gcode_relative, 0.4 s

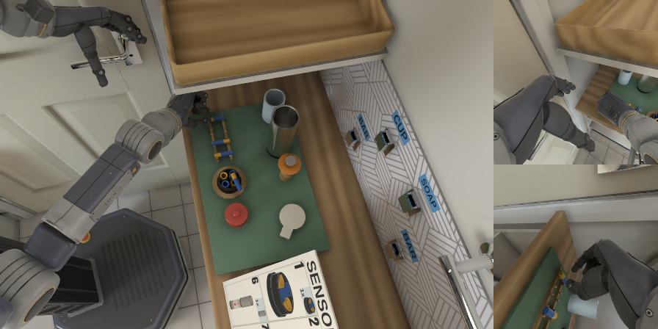R 485 163 50, 68 -7 -73, 15 99 5, 6, tips 15 32 124, 16 62 125, 6 44 74, -10 40 66, -21 39 59. L 354 226 241, 27 -34 -90, -77 -63 1, 96, tips 15 12 123, 21 -106 124, 4 -106 125, -13 -107 122, -28 -104 102. Base. Camera 410 -261 786, 15 34 -93, 93 -36 2

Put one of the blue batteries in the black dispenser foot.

T1 G91 G1 X0.4 Y-18.8 Z9.5 A6.4 B7.4 C-6.5 S6.4
